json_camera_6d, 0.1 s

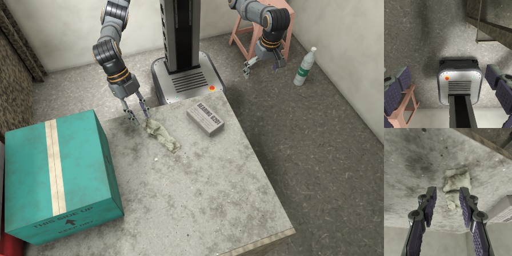R -169 -39 926, 32 77 56, 73 -57 38, 36. L 256 -202 1043, 0 54 84, -95 27 -18, 106. Camera 1590, 1 -55 -84
{"right": {"position": [-0.169, -0.039, 0.926], "rotation": [-0.608, -0.285, 0.741, 0.727, -0.574, 0.376], "gripper": 0.036}, "left": {"position": [0.256, -0.202, 1.043], "rotation": [0.322, 0.796, -0.513, -0.947, 0.268, -0.179], "gripper": 0.106}}

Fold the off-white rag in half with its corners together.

{"right": {"position": [-0.162, -0.028, 0.925], "rotation": [-0.578, -0.391, 0.716, 0.774, -0.541, 0.330], "gripper": 0.031}, "left": {"position": [0.256, -0.202, 1.043], "rotation": [0.322, 0.795, -0.514, -0.947, 0.267, -0.180], "gripper": 0.106}}
